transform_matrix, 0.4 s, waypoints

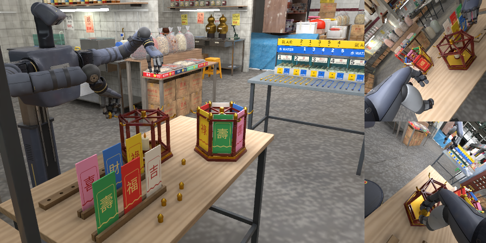R 465 -118 244, 0 -1 -100, 6 100 -1, 10, tips 15 33 124, 23 58 126, 6 58 125, -10 43 56, -22 42 51. L 447 338 351, 0 0 -100, -87 50 0, 40, tips 15 -19 124, 23 -75 126, 7 -74 125, -10 -41 66, -22 -39 60. Base. Camera 1222 -1136 652, -36 87 -34, 93 38 -1
right matrix: -0.998 0.057 -0.003 0.465 0.057 0.998 -0.006 -0.118 0.003 -0.006 -1.000 0.244; gripper: 0.010; thumb: 0.015 0.033 0.124; index: 0.023 0.058 0.126; middle: 0.006 0.058 0.125; ring: -0.010 0.043 0.056; little: -0.022 0.042 0.051
left matrix: -0.501 -0.866 0.001 0.447 -0.866 0.501 0.002 0.338 -0.002 0.000 -1.000 0.351; gripper: 0.040; thumb: 0.015 -0.019 0.124; index: 0.023 -0.075 0.126; middle: 0.007 -0.074 0.125; ring: -0.010 -0.041 0.066; little: -0.022 -0.039 0.060
base: 0.000 0.000 0.000

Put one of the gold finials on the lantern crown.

right matrix: -1.000 0.008 -0.001 0.454 0.008 1.000 -0.004 -0.036 0.000 -0.004 -1.000 0.276; gripper: 0.000; thumb: 0.016 0.045 0.121; index: 0.023 0.052 0.124; middle: 0.005 0.053 0.123; ring: -0.010 0.044 0.056
left matrix: -0.501 -0.866 0.002 0.447 -0.866 0.501 0.001 0.338 -0.002 -0.001 -1.000 0.351; little: -0.021 -0.039 0.060
base: 0.000 0.000 -0.001
